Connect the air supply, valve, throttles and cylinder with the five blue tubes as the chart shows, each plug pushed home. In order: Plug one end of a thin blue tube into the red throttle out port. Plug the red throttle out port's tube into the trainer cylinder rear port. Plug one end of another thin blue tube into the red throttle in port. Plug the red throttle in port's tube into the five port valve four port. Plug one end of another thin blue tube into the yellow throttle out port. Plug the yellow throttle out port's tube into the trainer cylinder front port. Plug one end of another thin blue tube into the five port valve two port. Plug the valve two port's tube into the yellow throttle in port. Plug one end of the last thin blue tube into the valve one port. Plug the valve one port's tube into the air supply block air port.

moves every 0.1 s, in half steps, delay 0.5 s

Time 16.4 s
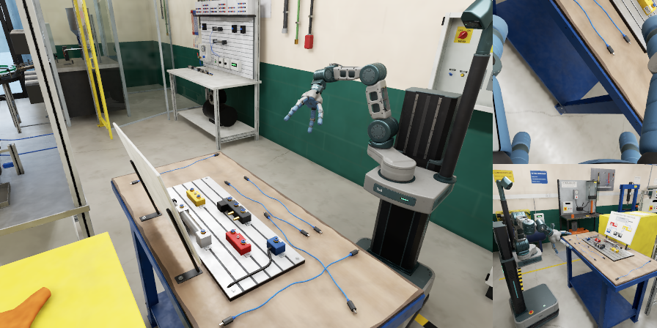C525 R568616614457569442427511567161t500407658i593500658m500593658r407500658e648565626

hold
B504500500
B516500500
B530500500
B543500500
B551500500
B556500500
B556500500
B551500500
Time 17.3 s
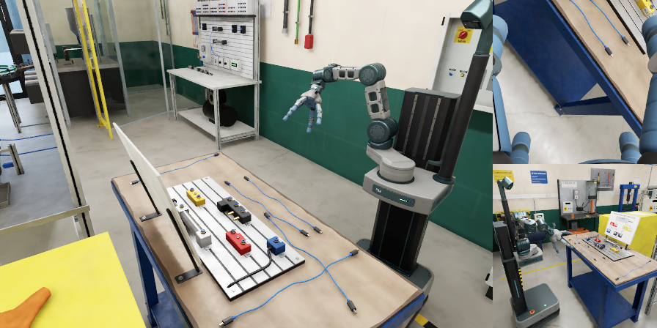C525 R563616610457569442427511567161t500407658i593500658m500593658r407500658e643565621

B542500500
B530500500
B515500500
hold
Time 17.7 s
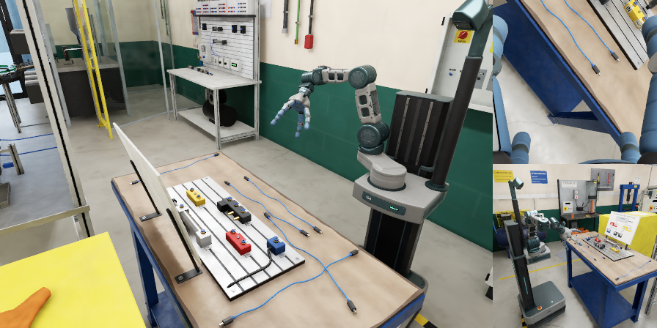C525 R545616593457569442427511567161t500407658i593500658m500593658r407500658e625565605

hold
hold
hold
hold
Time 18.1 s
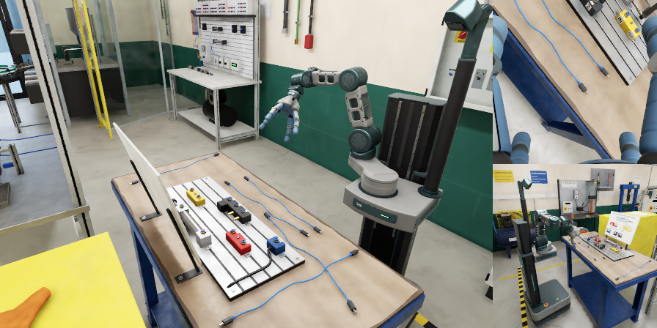C525 R534616584457569442427511567161t500407658i593500658m500593658r407500658e615565596

R500500498502498502500t500501500i499500500m500499500r501500500
R496498486510494506500t500512500i488500500m500488500r512500500
R495496474518486512500
R493496460525478521500t500511499i489500499m500489499r511500499
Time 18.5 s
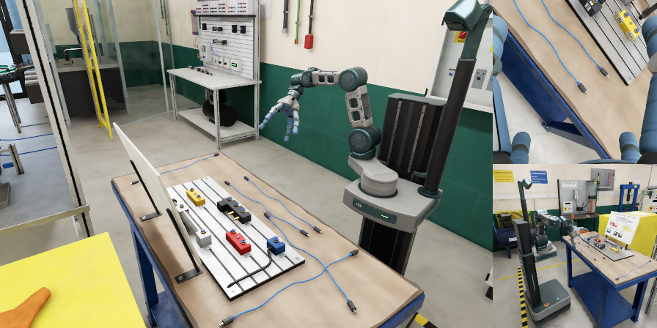C525 R535616584457569442427511567161t500407658i593500658m500593658r407500658e615565596

R489496450531472527500t500510499i490500499m500490499r510500499
R488498440535466531500t500511500i489500500m500489500r511500500
R488500434535462531500t500513500i488500500m500488500r512500500
R488502432535460531500t500513500i488500500m500488500r512500500
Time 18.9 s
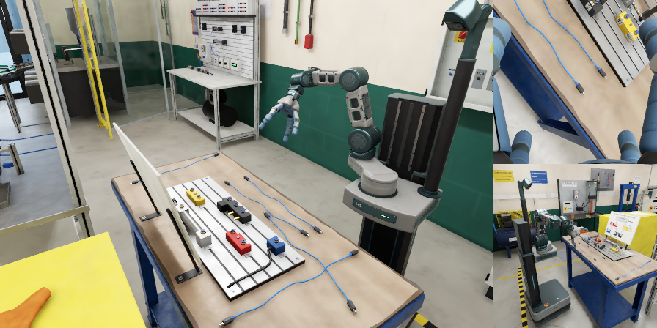C525 R534616582456570444423503564149t500416658i585500658m500585658r415500658e617563593

R488504432535458533500t500512500i488500500m500488500r512500500
R488506430535456533500t500512500i488500500m500488500r512500500
R490510430535456533500t500512500i488500500m500488500r512500500
R490510430533458533500t500512500i488500500m500488500r512500500
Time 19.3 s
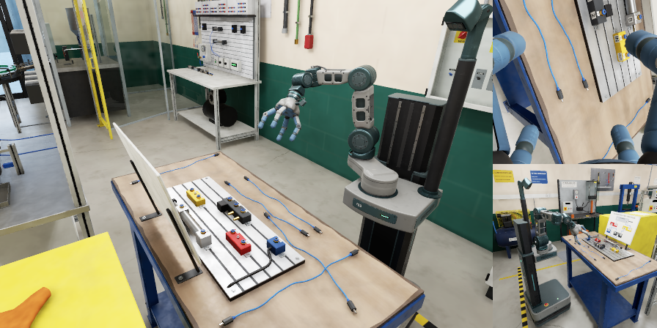C525 R532615570454573450413472540124t500429657i572500658m500572658r428500658e623561584

R494510432533458533500t500512500i488500500m500488500r512500500
R494508434533456533500t500512500i488500500m500488500r512500500
R496508436533458535500t500512500i488500500m500488500r512500500e514502504
R496506438533458535500t500512500i488500500m500488500r512500500
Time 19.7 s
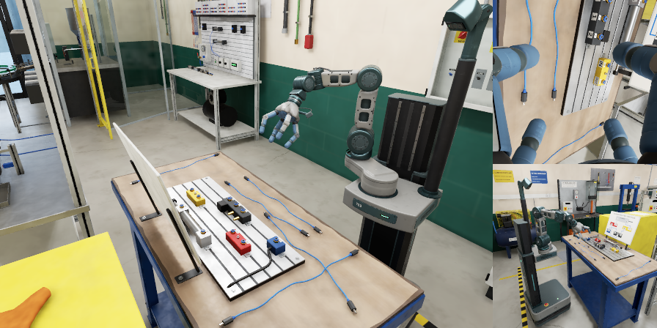C525 R529617553450574455418443496091t500447657i557500658m500557658r443500658e627560578

R500504440533458535500t500511500i487500500m500487500r512500500
R500504442533460535500t500505500i488500500m500488500r512500500
R501502444533460535500t500504500i494500500m500494500r506500500
R503500450531462535500t500501500i498500500m500498500
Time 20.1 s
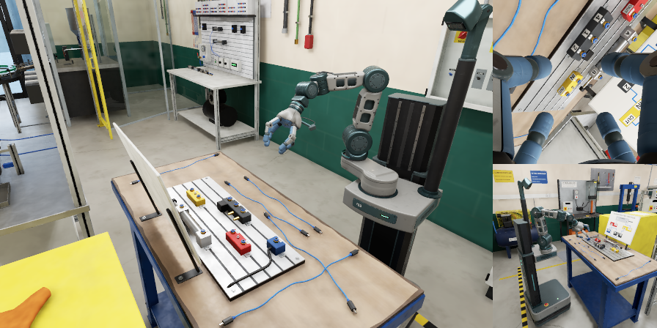C525 R527619539446572456442430457063t500461657i543500658m500543658r457500658e631561576

R501502456529466531500t500507498i491500497m500491497r509500497
R503502466525474527500t500501500i498500500m500498500r502500500
R503500474517480520500
R502498486510488510500t500497501
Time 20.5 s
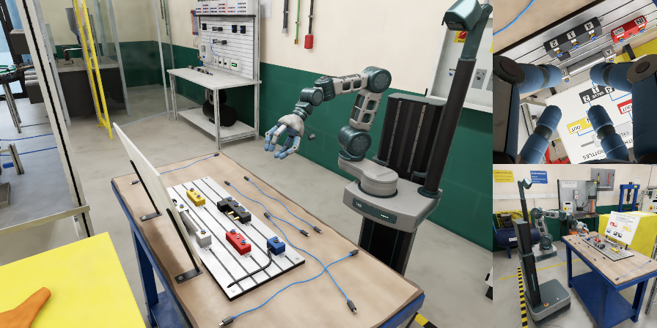C525 R527620528442569456474433431044t500469657i532500658m500532658r468500658e632562578

hold
R500500500500500500500
hold
R498500496500502498500
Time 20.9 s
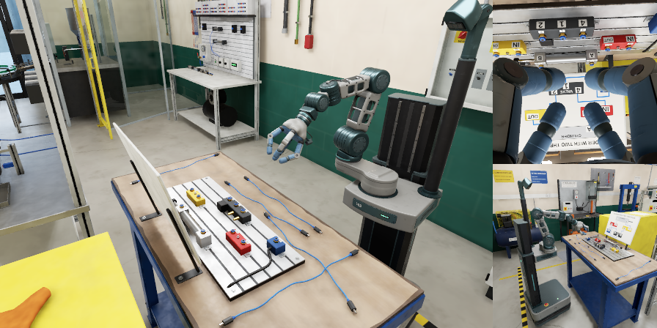C525 R528620520438564455502445417037t500472657i528500657m500528657r472500657e631563580

R495504480504508490500
R489508462509516480500
R485514452509528472500
R483518452507538468500
R485524454505548468500
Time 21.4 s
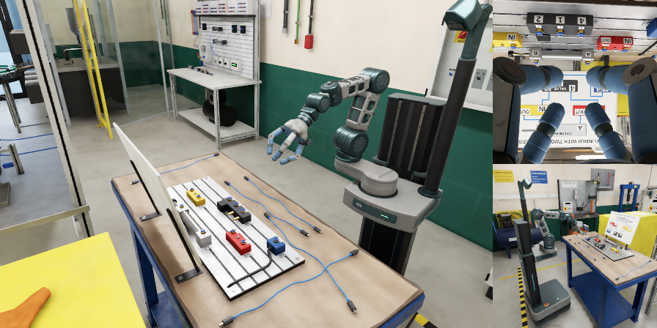C525 R528620519438565456504446416040t500470657i529500658m500529658r471500658e631563580

R487530458505556468500
R489532460505560474500
R489536464507562480500
R491538468508562484500
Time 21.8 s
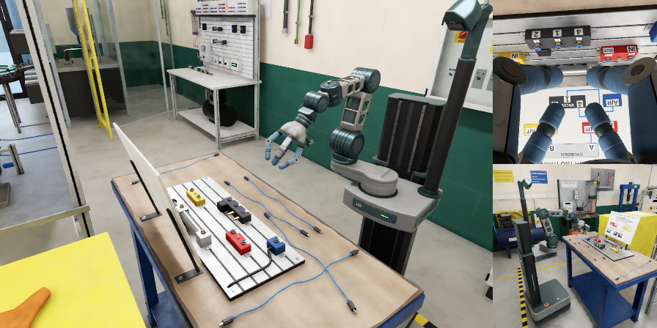C525 R525624510446580473473453416040t500470657i529500658m500529658r471500658e616562575

R495538470510562490500
R497538472512564496500
R497540472512564500500
R499544472512564506500e455532379
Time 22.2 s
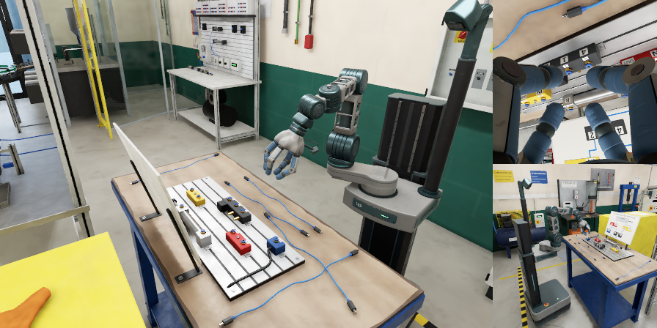C525 R523631502455589498432465436040t500470657i529500658m500529658r471500658e600560556

R501544474514562510500
R503542476516556514500
R503540478516550518500
R502536482514540518500
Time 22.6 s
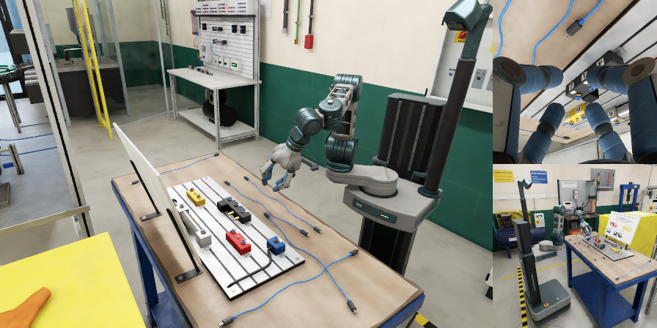C525 R522638497463590522410471467040t500470657i529500658m500529658r471500658e589562532

R502526486512530514500
R500514492506516508500
R500506498
hold
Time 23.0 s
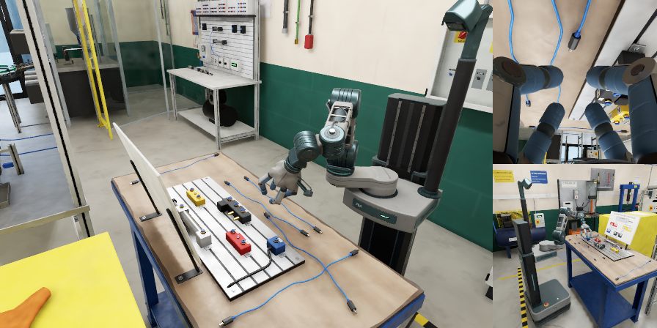C525 R523648492469582548408462507040t500470657i529500658m500529658r471500658e582571507

hold
R494514516506498502500e500492502
R487530534510498504500e496494502
R483542540512496506500
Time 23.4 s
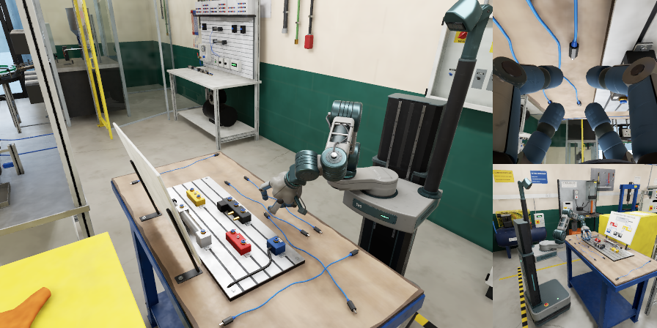C525 R523651491470579554411456515040t500470657i529500658m500529658r471500658e580575498

R485548538512496506500
R489548530508498504500
R491542522
R496534514
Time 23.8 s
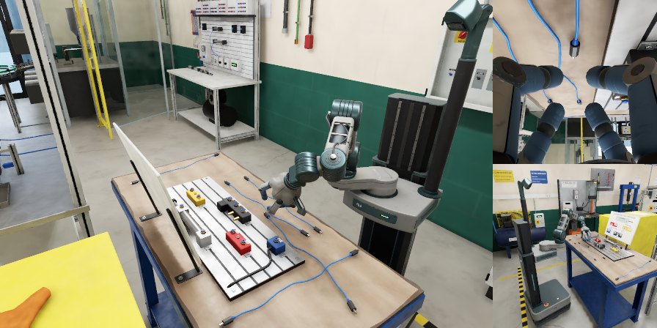C525 R521655496468576557412454512040t500470657i529500658m500529658r471500658e579575498

R500524508
R504514504
R506506504
R510504504
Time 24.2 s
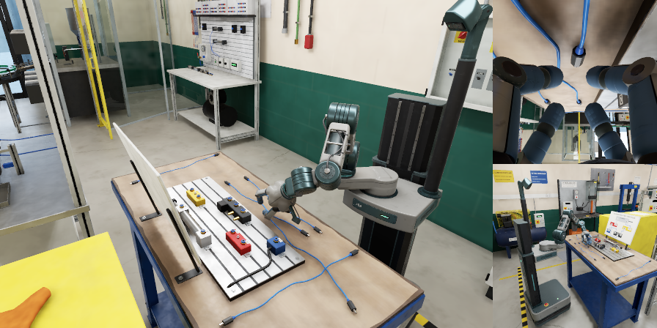C525 R519664501465572561413451508040t500470657i529500658m500529658r471500658e577578498

R510504504t500501500i499500500m500499500r501500500
R506506502t500504499i494500498m500494498r506500498
R502510500i493500498m500493498r507500498
R502510498t500504499i493500498m500493498r507500498
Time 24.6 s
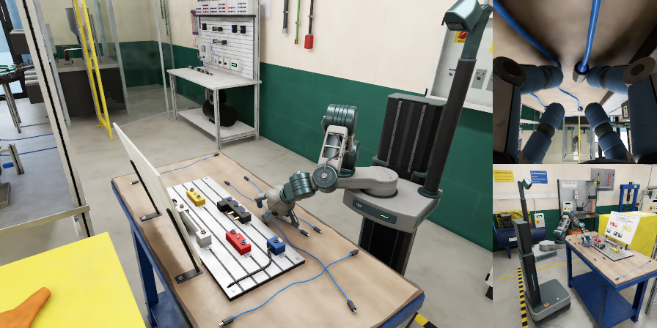C525 R519668503465572560413451508040t500470657i529500658m500529658r471500658e577579498

R502510498i496500499
R500510498t500501500i497500499m500497499r503500499
R500512498i497500499m500496499r503500499
Rt500500501i497500499r503500499
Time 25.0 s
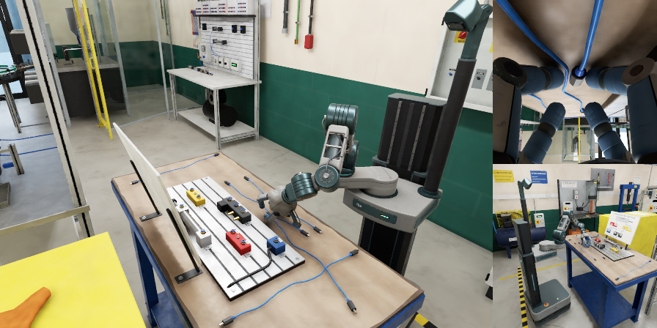C525 R521669503465572560413451508030t500475656i524500656m500524656r476500656e577579498

Rt500499501r503500499
R498508498t500499501
Rt500499501i497500500m500499500
hold
